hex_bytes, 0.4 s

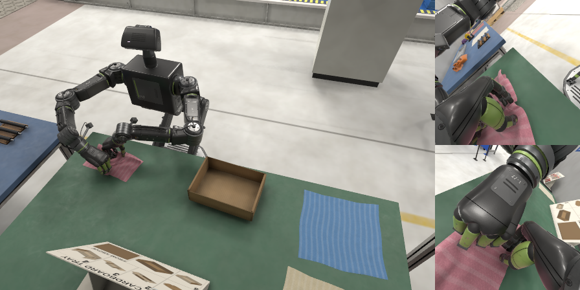R -536 998 793, 2 100 0, 95 -2 -33, 6, tips 15 30 125, 21 51 126, 4 52 126, -12 51 122, -28 53 109. L -508 999 884, -1 100 0, 94 1 -33, 24, tips 15 -16 124, 21 -54 125, 4 -56 125, -13 -48 122, -28 -52 109. Base. Camera 1014, -1 73 68, 100 2 0

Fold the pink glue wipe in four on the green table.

8027FF7F5800800800FFF8249357767F076D7AE80C7BA7D18007F38018007F3801800800800800800800D118008008008008467F48008408008008008007FF80D801800800800
